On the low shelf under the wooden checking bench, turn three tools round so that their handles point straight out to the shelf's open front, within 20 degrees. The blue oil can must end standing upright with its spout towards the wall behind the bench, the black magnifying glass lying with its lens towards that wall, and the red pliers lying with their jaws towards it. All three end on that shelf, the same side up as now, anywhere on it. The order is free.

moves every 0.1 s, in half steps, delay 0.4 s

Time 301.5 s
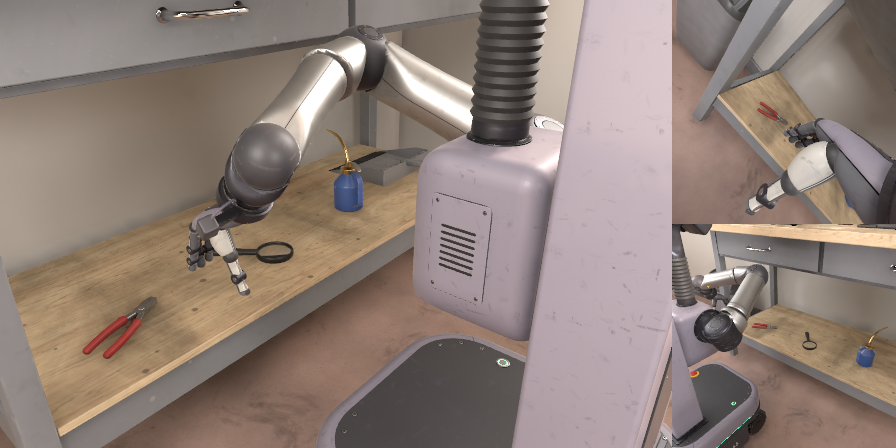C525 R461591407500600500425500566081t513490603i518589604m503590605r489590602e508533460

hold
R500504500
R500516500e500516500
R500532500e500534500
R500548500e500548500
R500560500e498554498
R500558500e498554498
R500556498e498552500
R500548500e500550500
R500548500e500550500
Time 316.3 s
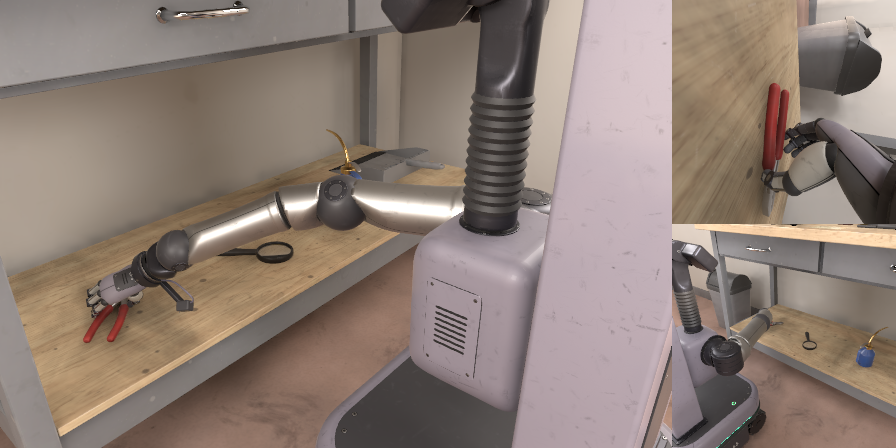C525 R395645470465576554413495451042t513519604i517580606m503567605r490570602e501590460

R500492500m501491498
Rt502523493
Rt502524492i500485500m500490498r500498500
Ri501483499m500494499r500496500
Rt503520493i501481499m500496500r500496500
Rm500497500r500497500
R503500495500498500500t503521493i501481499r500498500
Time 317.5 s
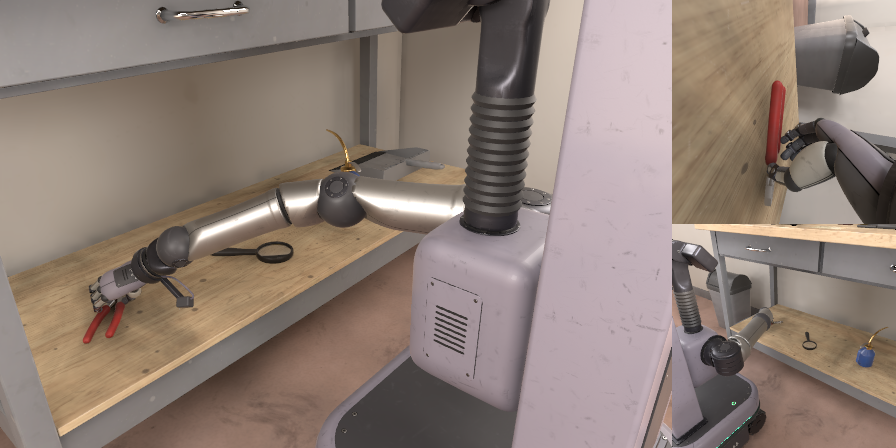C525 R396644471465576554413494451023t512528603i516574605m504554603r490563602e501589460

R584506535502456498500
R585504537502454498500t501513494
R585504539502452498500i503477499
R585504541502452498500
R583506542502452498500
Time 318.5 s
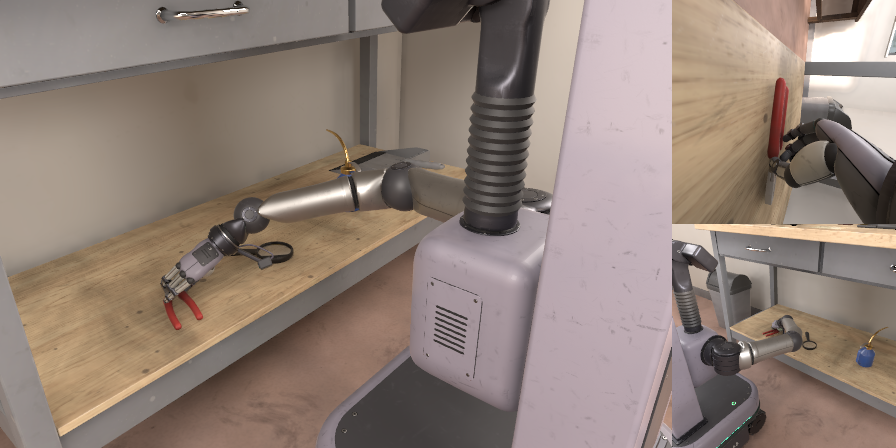C525 R424644483441576525454493411018t514534601i514580605m504551603r490561602e530597493

R513508506
Rt500512495
Rt500512494
Rt500501500i503485500m500501501
R500500500500500500500t499491504i503489500m500503501
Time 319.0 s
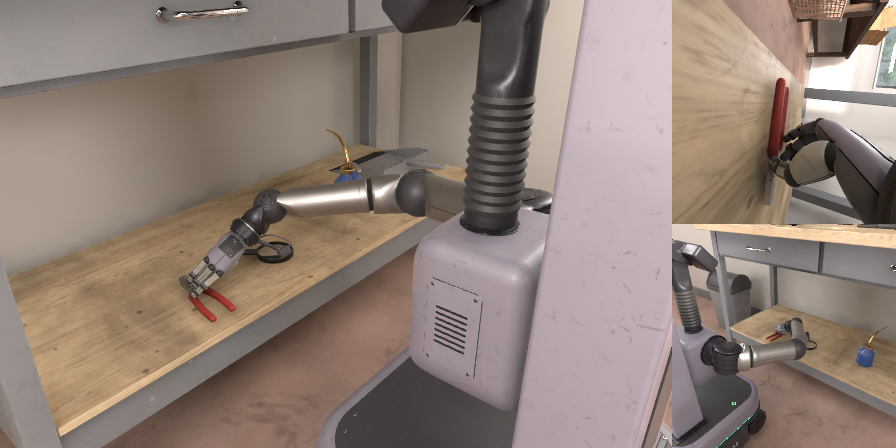C525 R433644487436576514471493405019t515534602i513580605m504552603r490561602e538601497

Rt499485506i503493500m500504501
Rt499487504i503494500m500504501
hold
R500498500500500500500t500497501
hold
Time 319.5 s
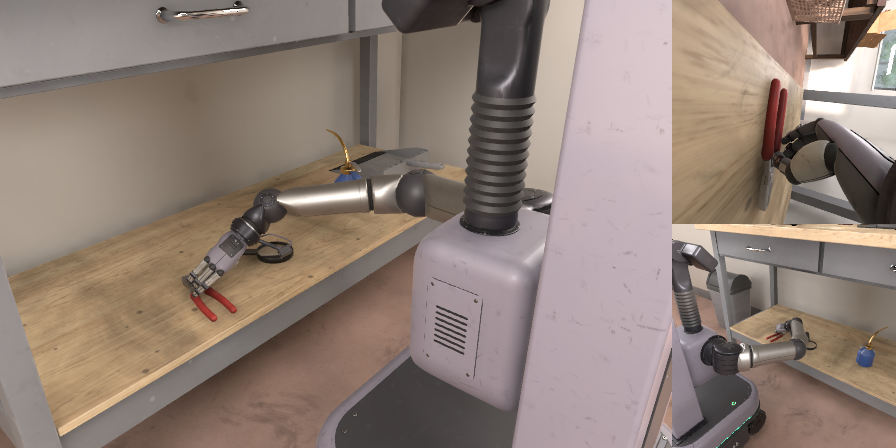C525 R433644487436576513471492405012t514539600i515573605m504554604r490561602e538602497

hold
R500500500
R500498500500500500500
hold
hold
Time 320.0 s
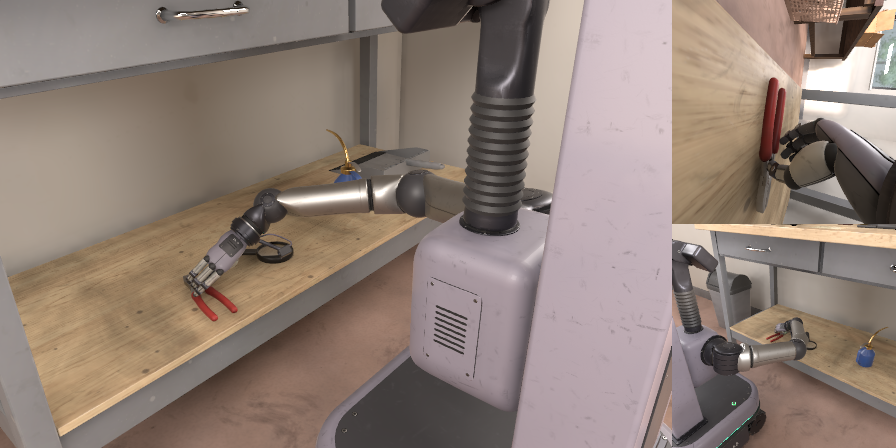C525 R433643487436576512471491405022t513529603i516572605m504557605r490561602e538602497

hold
hold
R500502502502500500500t500499500i501498500m500501500r500501500
R503510506506500497500t499489502i501501500m500508501r500506500
R505514507507498495500t499478502i501504500m500516501r500512500
Rt500476501i501504500m500516500r500513500
Rm500512500r500510500
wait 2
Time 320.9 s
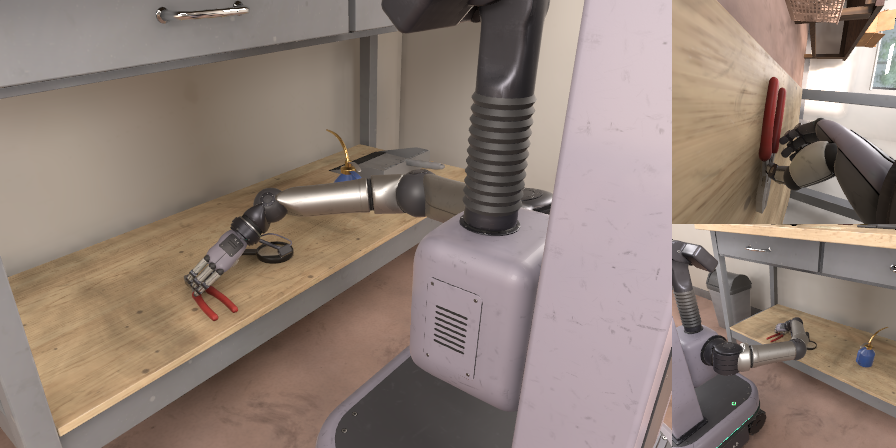C525 R433644487436576514471493404037t512520605i516574605m504565606r490566602e538601497

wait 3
Ri504499501
hold
R500502498
R500492498i505498501
R502472502502502498500
R509444507502504498500i505498501
R522426525502510500500i502499500
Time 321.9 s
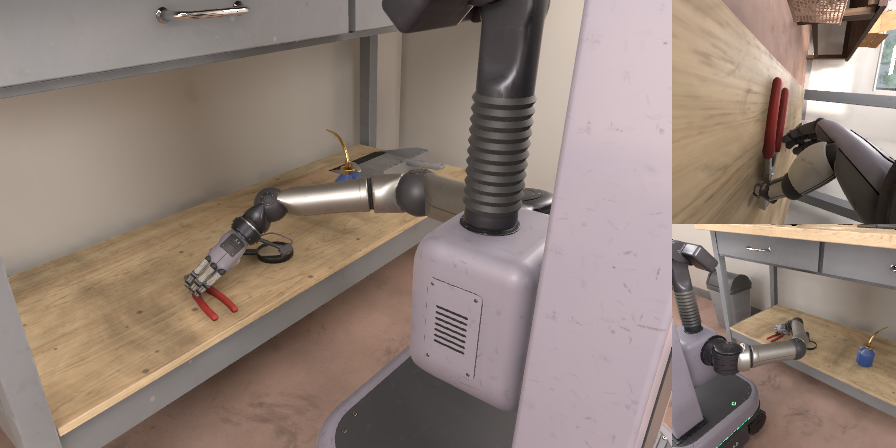C525 R433644488437576514472493404061t513503605i515577605m503576606r490576602e538601497

R544428550502520498500i499500500
R564440571502528498500i497501499
R576452583502532498500e587466523
R581458589502534498500e588476519
R581462591502536498500
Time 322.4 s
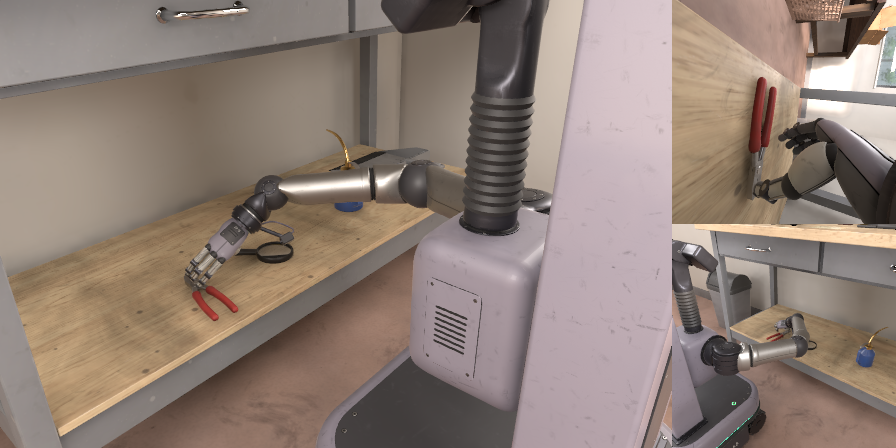C525 R435636489438577516469495405060t513503605i521575606m503576606r490576602e540596498

R579462591502536498500
R579462589501536496500
R579462589499536496500
R579462591499534496500
R579462591500536498500
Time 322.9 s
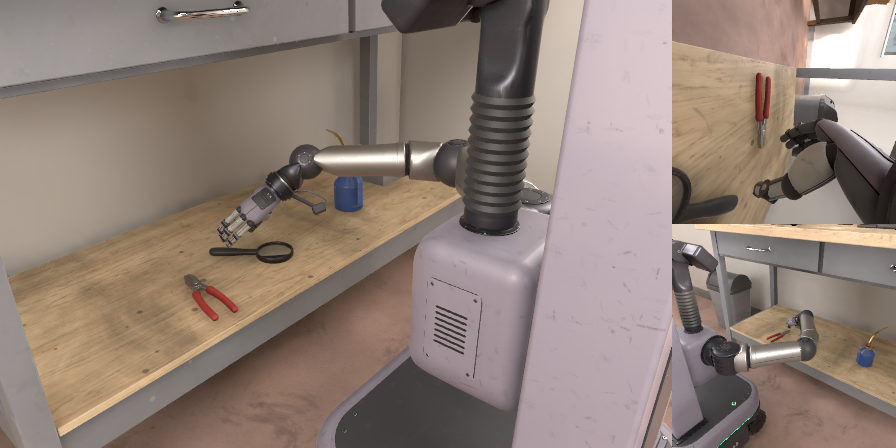C525 R451626508445577531447496415061t513503605i518576605m503576606r490576602e558589503

R579462591502536498500e554492494
R579462591501536496500e545492493
R579462593499536496500e541494492
R579462593499536496500e531490493
R579462591500536498500e527490494
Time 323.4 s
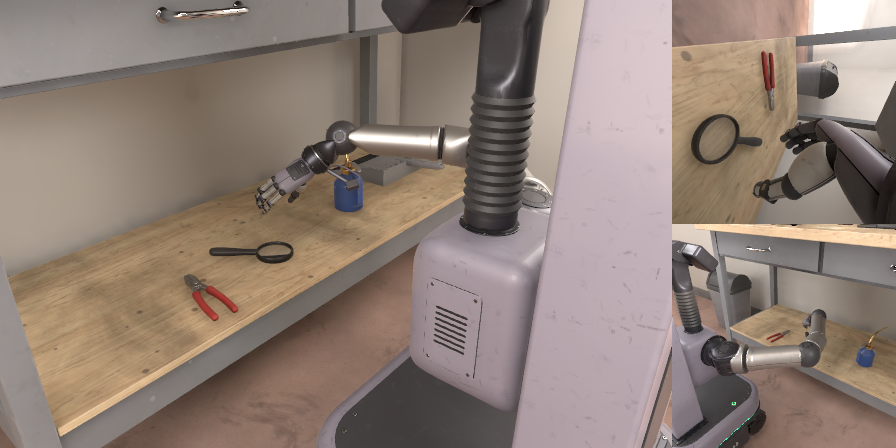C525 R469618529457578544426498432061t513503605i518576605m503576606r490576602e573584503

R579462591500536498500e521492495
R579462591500536498500e515492496
R577462591499534496500e506492497
R575464590499534496500
R565472581500530498500
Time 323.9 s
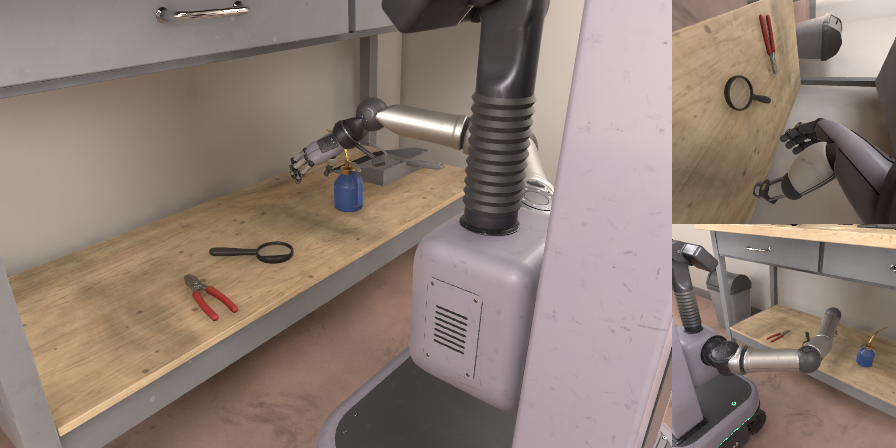C525 R487610550472579554411499455061t513503605i518576605m503576606r490576602e582582502

R549486569502524498500
R532500550502516498500
hold
R505500509
hold
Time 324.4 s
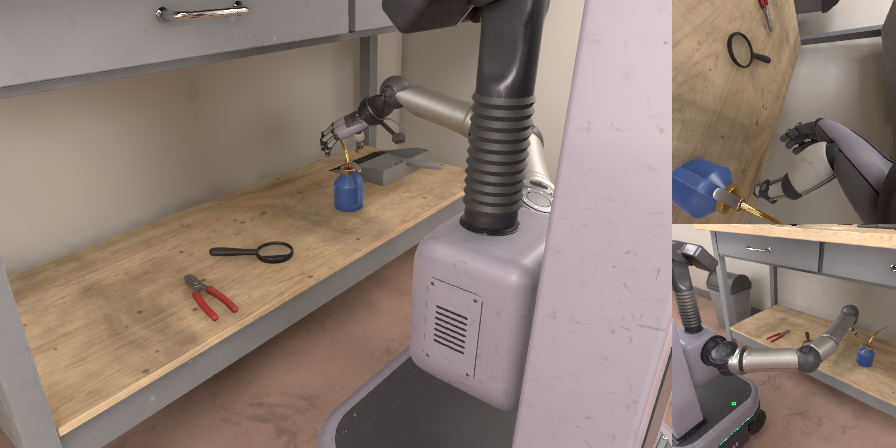C525 R504602570488580558402501479061t513503605i518576605m503576606r490576602e583580501

hold
hold
hold
hold
R498498498
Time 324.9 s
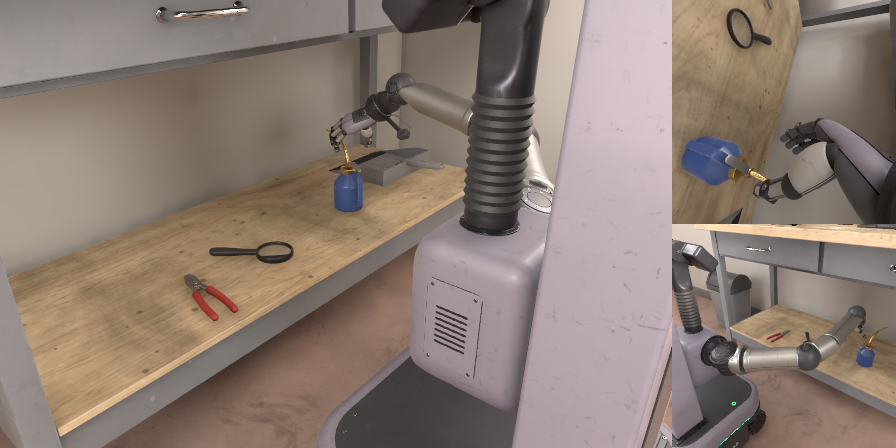C525 R508602576493580559401502486061t513503605i518576605m503576606r490576602e582579501

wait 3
R497514509i500499500
R497532519498500500500m500499500
R495552533498500502500
R495564543
R493570546498498502500
R495566543
R495554535
R496540527
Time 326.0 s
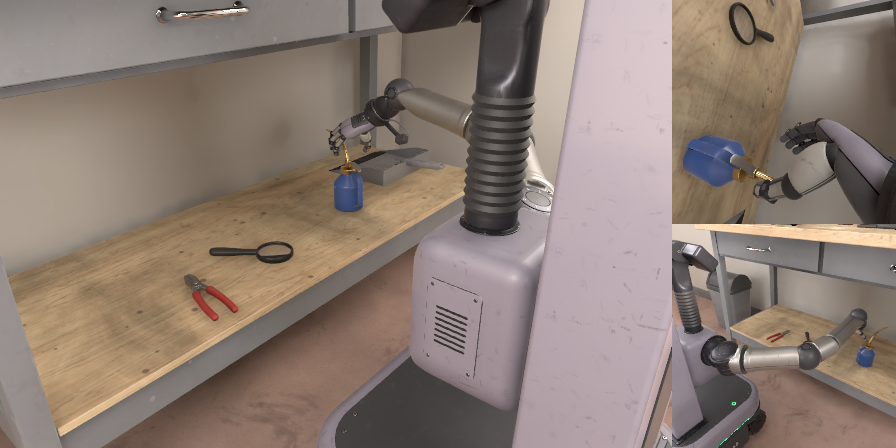C525 R507607579493581559401501486060t513503605i518575605m503576606r490576602e579580502

R498524514
hold
hold
hold
Rt500504500i500495500m500496500r500497500
